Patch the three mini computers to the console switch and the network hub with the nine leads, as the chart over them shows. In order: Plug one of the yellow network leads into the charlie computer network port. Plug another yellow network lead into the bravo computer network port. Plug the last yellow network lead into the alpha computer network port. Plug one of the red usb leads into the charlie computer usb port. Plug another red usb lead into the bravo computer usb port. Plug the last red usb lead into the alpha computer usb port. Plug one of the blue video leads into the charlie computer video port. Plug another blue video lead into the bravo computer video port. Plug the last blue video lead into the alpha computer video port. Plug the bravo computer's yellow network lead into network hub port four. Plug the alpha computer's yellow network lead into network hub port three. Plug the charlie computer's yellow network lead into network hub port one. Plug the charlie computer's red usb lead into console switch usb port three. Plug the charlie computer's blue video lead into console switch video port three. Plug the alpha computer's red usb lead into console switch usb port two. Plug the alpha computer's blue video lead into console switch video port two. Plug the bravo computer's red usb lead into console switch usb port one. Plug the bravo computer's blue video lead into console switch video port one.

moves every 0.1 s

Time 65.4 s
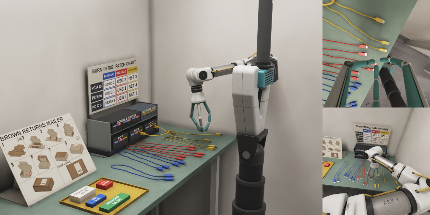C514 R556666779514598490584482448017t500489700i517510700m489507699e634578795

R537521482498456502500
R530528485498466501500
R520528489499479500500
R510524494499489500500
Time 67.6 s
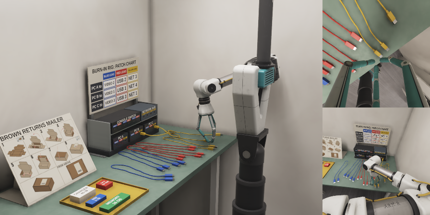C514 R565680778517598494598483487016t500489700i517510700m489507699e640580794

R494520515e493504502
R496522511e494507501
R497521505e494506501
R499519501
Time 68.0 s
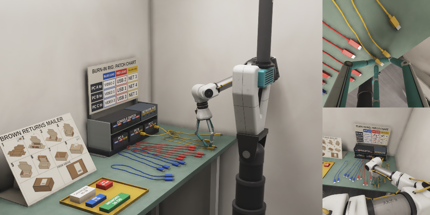C514 R564688782517598494598482487016t500489700i517510700m489507699e637582794

R499514500
R500508499
hold
hold
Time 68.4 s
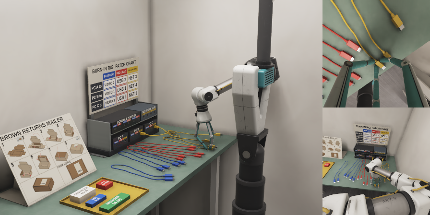C514 R564691782517598494598483487016t500489700i517510700m489507699e636583794

hold
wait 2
Rt500502500i490495500m506497500
hold
Ri490495499
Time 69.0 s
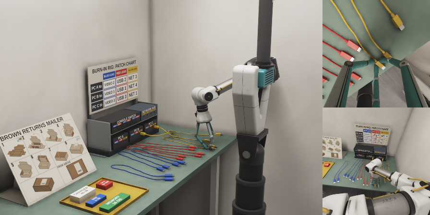C514 R564691782517598494598483487012t500490700i514508701m490505700e636583794

Ri486492497m508496499
R500500499i481489495m512495498
Ri480488493m515494496
Rt500503499i477487490m519495494
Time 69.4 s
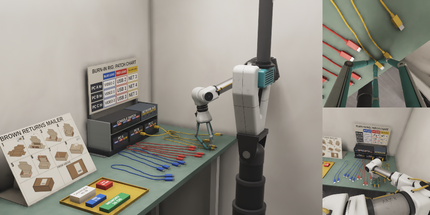C514 R564691782517598494598483487010t500489700i512506702m490502701e636583794

Rt500506498m523496491
Rt500508498m525499491
hold
Rt500502499i494499497m505502498
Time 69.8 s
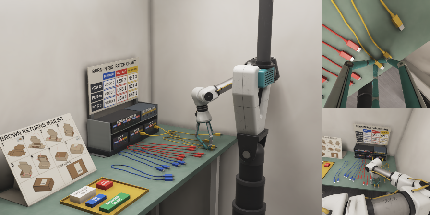C514 R564691782517598494598483487009t500490700i512506702m491502701e636583794

Rt500503499i490497495m508503497
Rt500504499i487496494m511503495
Rt500505499i485494493m513502495
Rt500505499i481492492m516501494
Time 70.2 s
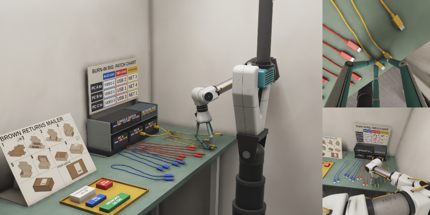C514 R564691782517598494598483487010t500492700i513507700m491505700e636583794

Ri477489491m519499494
Ri478489492m523497494
Rm522498494
Rt500503498m522498494
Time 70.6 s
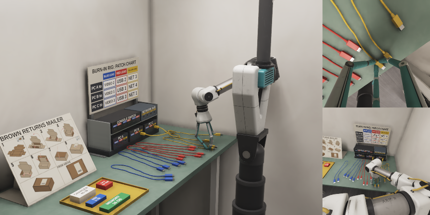C514 R564691782517598494598483487009t500492700i513507700m492505700e636583794

hold
hold
hold
hold
R500494499
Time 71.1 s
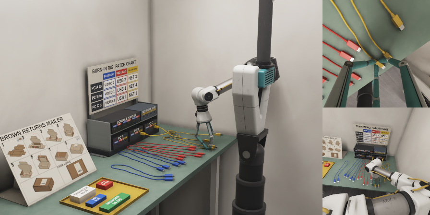C514 R564691782517598494598483487009t500491699i513506700m492504701e636583794

R499487499500501501500
R495475498500502501500
R491464497500504500500
R481457495500513500500
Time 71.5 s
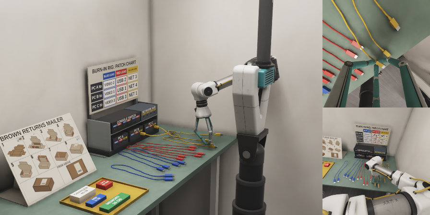C514 R562682782516599494597483484009t500491699i514506701m492505701e637581794

R471456494500525500500
R464462493500536500500
R463469493500542500500
R463477493500545500500
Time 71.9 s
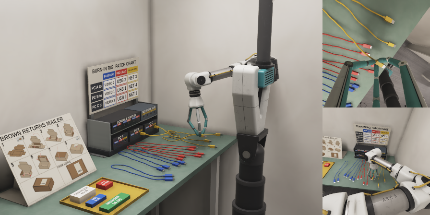C514 R550670780512599488582484446009t500491699i514505701m493505701e631579796

R464483493500545500500
R463487493500545500500e482496503
R462489493500545500500
R462491493501545500500
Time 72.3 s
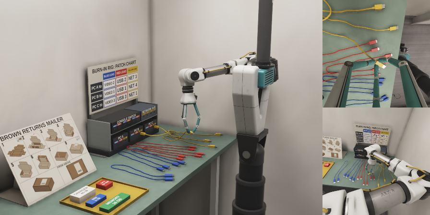C514 R536666778504599484543483411009t500491699i514505701m493505701e624579797

R462493492501545500500
R462495492501545501500
R462496492500545501500
R462497492500545501500
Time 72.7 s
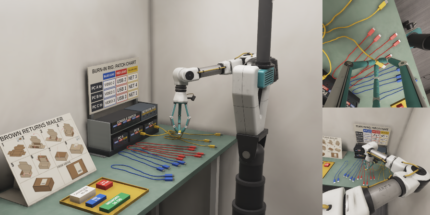C514 R522665775495599485492484402009t500491699i514505701m493505701e617580797

R462498492500545500500e477501500
R461499492500545500500
R461500493500545500500
R461501493500545500500
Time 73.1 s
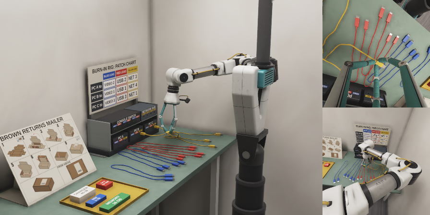C514 R508665774488599489443484420009t500491699i514505701m493505701e608580797

R461503493500545500500
R460504493500545500500
R460505494500546500500
R461507495500546500500e463508491
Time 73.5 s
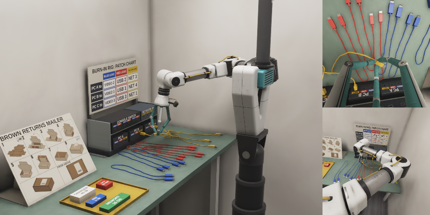C514 R494667772485599496409485460009t500491699i514505700m493505701e596583795

R461508496501546501500e461508489
R460512498501546501500t500500501i491499499m502498499e458511486
R457515501500545500500t500501501i485499497m503496497e456513483
R455519505500539500500i479498495m505495496
